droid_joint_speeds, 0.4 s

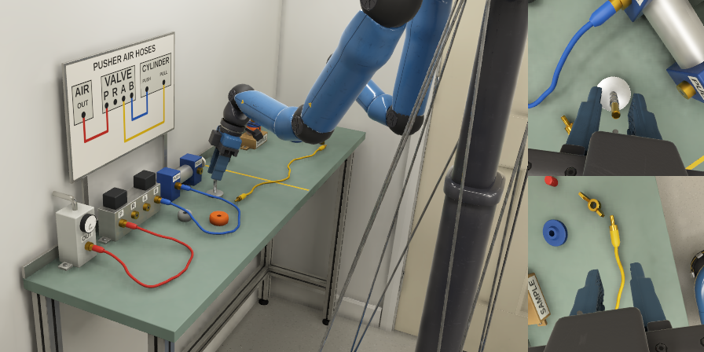R joints 36 -2 111 -8 -90 61, 391 -480 120, 18 -30 -94, -97 11 -22, 30. L joints -34 26 64 -17 -86 76, 555 -26 69, 23 20 -95, 67 -75 0, 30. Torso joints 820. Base. Camera -187 1403 775, 35 -84 -40, -91 -41 6

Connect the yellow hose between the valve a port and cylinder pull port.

[0.00, 0.01, 0.03, 0.00, -0.04, -0.01, 0.68, -0.02, -0.01, 0.12, 0.00, -0.10, -0.01, 0.68, 0.000, 0.000, 0.000, 0.000]
